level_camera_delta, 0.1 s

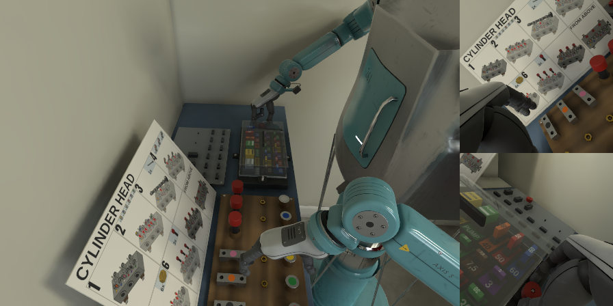R 119 612 898, 3 97 -24, -99 0 -12, 15, tips 14 26 125, 15 66 126, 6 45 62. L 89 501 266, 3 100 0, 100 -3 -8, 96, tips 15 12 123, 21 -106 124, 4 -106 125. Base. Camera 647, 0 64 77, 100 0 0

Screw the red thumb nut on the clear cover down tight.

R500500504501476499503t499498499i500504499m500498507 L500500500 B500500500
